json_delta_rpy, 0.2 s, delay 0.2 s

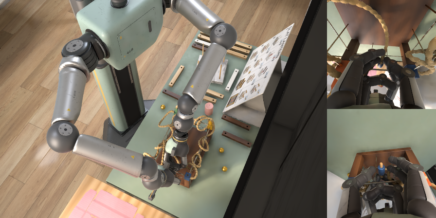R 527 -259 85, -12 42 -90, -96 -29 0, 27, tips 0 -23 145, 23 24 147, 0 21 147, -23 -21 97. L 516 -223 91, 14 -44 -88, 95 31 -1, 3, tips 0 12 145, 23 -1 142, 0 -9 146, -23 22 97. Base. Camera 928 -590 1442, -40 34 -85, 72 69 -6

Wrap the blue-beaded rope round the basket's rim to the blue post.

{"right": {"grip": 0.10, "thumb": {"thumb_x": 0.0, "thumb_y": 7.0, "thumb_z": -0.3}, "middle": {"middle_x": 0.0, "middle_y": -7.0, "middle_z": -1.3}}, "left": {"grip": 0.00}}
